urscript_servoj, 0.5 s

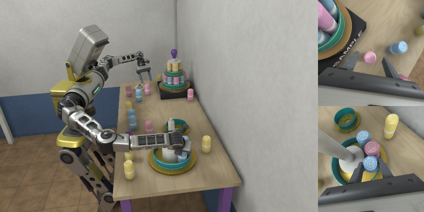R joints 76 36 -76 53 -65 73 -72, 600 -196 909, 11 63 -77, 99 -17 0, 44. L joints 110 105 -107 64 -65 91 -93, 266 635 929, 31 -39 -87, -79 -62 0, 68. Torso joints 388. Base. Camera 651 -1176 1707, -14 86 -48, 99 14 -5
servoj([1.3246, 0.6351, -1.3183, 0.9176, -1.1342, 1.2694, -1.2577]) # right
rq_move(153) # right
servoj([1.9138, 1.8349, -1.8750, 1.1134, -1.1390, 1.5817, -1.6153]) # left
rq_move(97) # left
set_torso([0.388])
set_base([0.000, 0.000, 0.0000])

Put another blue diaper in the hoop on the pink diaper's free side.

servoj([1.3179, 0.6348, -1.3188, 0.9204, -1.1356, 1.2622, -1.2591]) # right
rq_move(160) # right
servoj([1.9120, 1.8346, -1.8854, 1.1137, -1.1331, 1.5718, -1.6193]) # left
set_base([0.000, 0.000, 0.0001])
